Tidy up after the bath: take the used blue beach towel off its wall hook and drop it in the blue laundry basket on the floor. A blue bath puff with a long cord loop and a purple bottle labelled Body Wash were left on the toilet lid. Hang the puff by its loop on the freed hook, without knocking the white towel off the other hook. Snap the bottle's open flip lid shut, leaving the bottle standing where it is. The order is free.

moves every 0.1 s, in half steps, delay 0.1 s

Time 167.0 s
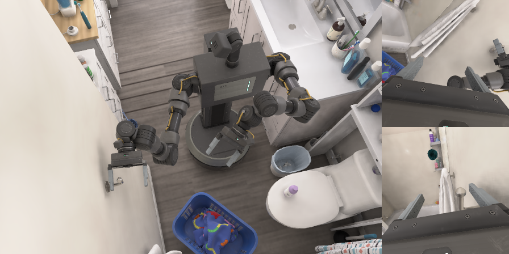C568 R434770302514503401401490486110e458831353 L517801336442546433423442527109e611795390

L527564509534492482500e488466517
L526562511534494482500e486470516
L526560511535494484500e483474513
L528560509535492484500e481478513
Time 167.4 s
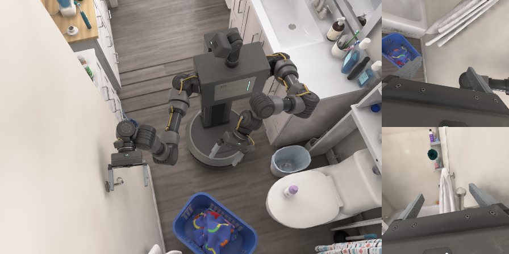C568 R434770302514503401401490486110e458831353 L522814338452567444416447510110e609789393

L530562510535492484500e475480511
L530560512533492484500e472482510
L527560513533494484500e468484508
L525558513533494484500e462488506
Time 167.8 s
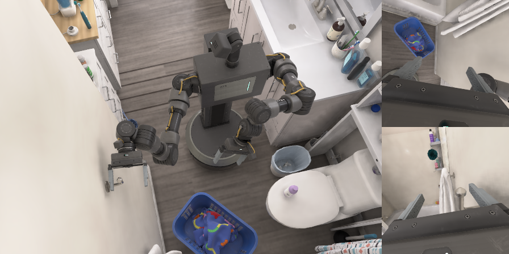C568 R434770302514503401401490486110e458831353 L528826340463584460410457493110e605786396

L526554511532494485500e458492505
L520540509525494487500e464494507
L515526507516496491500e473496504
L507514504508498496500e487498502
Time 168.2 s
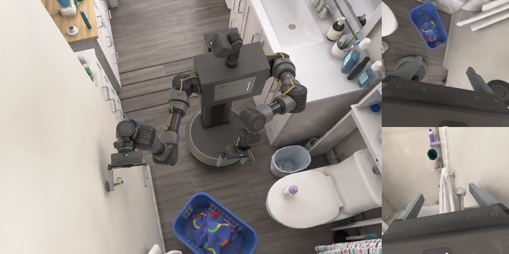C568 R434770302514503401401490486110e458831353 L532836342473593476407469482110e598784397

Le496500501
hold
L502498501
hold
